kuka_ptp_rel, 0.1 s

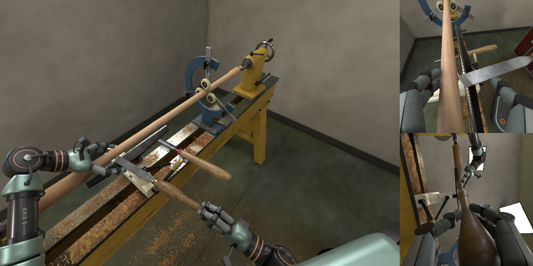R joints -47 1 120 -59 47 59, 327 -92 1116, 75 64 14, -9 -12 99, 12, tips 0 -15 143, 12 13 145, -12 15 146. L joints 22 14 95 -120 89 -149, 579 144 1135, 30 -72 -62, -94 -35 -5, 90, tips 0 54 145, 12 -53 147, -12 -53 146. Torso joints 896. Base. Head -17 46. Camera 128 -23 1659, 66 -21 -72, -29 -96 0

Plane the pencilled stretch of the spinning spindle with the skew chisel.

R: PTP_REL {A1 0.04, A2 0.07, A3 -0.03, A4 0.07, A5 -0.03, A6 -0.02}
R: GRIP(0.4)
L: GRIP(75.5)
